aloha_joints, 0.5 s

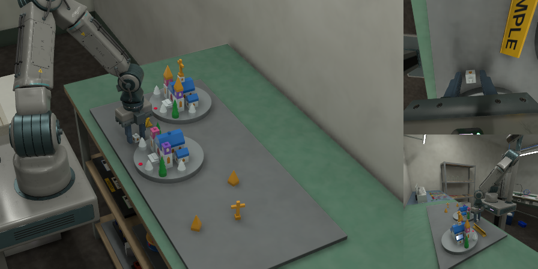R joints -72 45 -52 131 67 38 48, 398 187 852, 0 0 -100, 98 18 0, 37. Torso joints 542. Base. Camera -89 -1307 2052, 35 71 -61, 90 -44 0
[-1.257, 0.787, -0.912, 2.283, 1.168, 0.660, 0.836, 0.34, 0.542, 0.000, 0.000, 0.000]

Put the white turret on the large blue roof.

[-1.253, 0.792, -0.907, 2.282, 1.175, 0.657, 0.833, 0.00, 0.542, 0.000, 0.000, 0.000]
